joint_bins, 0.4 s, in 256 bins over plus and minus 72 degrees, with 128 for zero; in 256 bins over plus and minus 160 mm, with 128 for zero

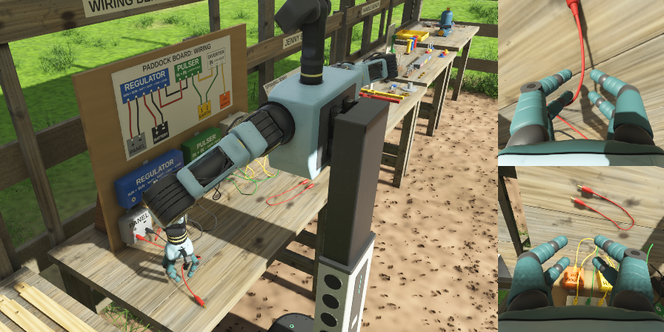R joints 90 110 -109 133 76 -73 -75, 298 -402 237, 6 2 -100, -18 98 1, 36, tips 19 -26 131, 19 26 131, -19 26 131, -19 -26 131. L joints 45 73 -96 110 54 -51 -67, 305 331 43, 0 0 -100, 46 89 0, 24, tips 19 20 131, 19 -20 131, -19 -20 131, -19 19 131. Torso joints 856. Base. Camera -446 1030 992, 49 -72 -49, -83 -56 -2

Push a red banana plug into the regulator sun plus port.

128 128 128 128 128 128 128 82 128 128 128 128 128 128 128 128 128 128 128 128 124 137 135 142 126 122 193 83 128 134 128 128 123 128 128 123 128 128 133 128 128 128 128 128
